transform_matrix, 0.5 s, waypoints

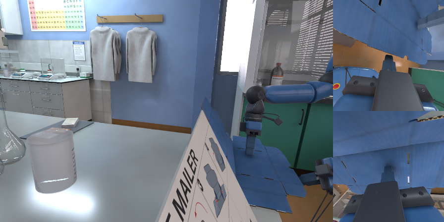R 459 -30 818, 0 21 -98, -2 -98 -21, 0. L 308 60 774, 64 -43 -64, -1 -83 55, 0. Base. Camera 609 737 1167, 24 -93 -26, -97 -25 3
right matrix: 1.000 -0.020 0.004 0.459 -0.020 -0.978 0.206 -0.030 0.000 -0.206 -0.979 0.818; gripper: 0.000
left matrix: 0.768 -0.011 0.640 0.308 0.347 -0.833 -0.431 0.060 0.538 0.553 -0.636 0.774; gripper: 0.000
base: 0.000 0.000 0.000

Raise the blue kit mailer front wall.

right matrix: 1.000 -0.020 0.007 0.458 -0.021 -0.978 0.208 -0.030 0.003 -0.208 -0.978 0.804
left matrix: 0.775 -0.014 0.632 0.319 0.346 -0.827 -0.443 0.061 0.529 0.562 -0.636 0.775
